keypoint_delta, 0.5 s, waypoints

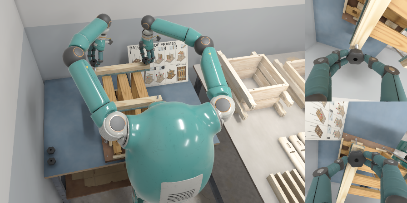R 27 981 1149, 0 100 -1, 57 0 -82, 35, tips 0 -27 145, 12 25 146, -12 26 147. L -249 957 1078, -26 95 -18, 57 0 -82, 36, tips 0 27 145, 12 -26 146, -12 -27 147. Base. Camera 1360, 5 76 65, 100 -7 0

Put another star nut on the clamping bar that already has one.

R500500500508500487491500512t500524491i500483495m500481494 L499505498495502514513502489t500484495i500512497m500513497 B500500500
